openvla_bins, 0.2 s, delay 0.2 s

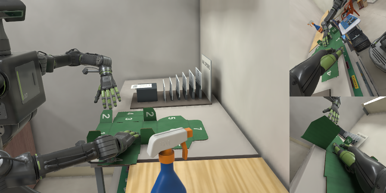R -80 217 995, 17 71 69, 20 -71 68, 31, tips 66 90 85, 32 132 108, 6 141 114, -21 133 109, -47 111 95. L -179 35 1294, 17 96 24, -12 -22 97, 21, tips 69 -87 87, 30 -119 116, 6 -127 123, -19 -120 117, -43 -101 102. Base. Camera 1272, -7 -95 -29

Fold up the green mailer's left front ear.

128 128 128 128 128 128 86 129 127 128 128 128 128 128 128 128 128 128 128 128 128 128 128 133 112 118 130 128 67 128 128 128 128 128 128 128 130 129 128 128 128 128 128 128 128 128 128
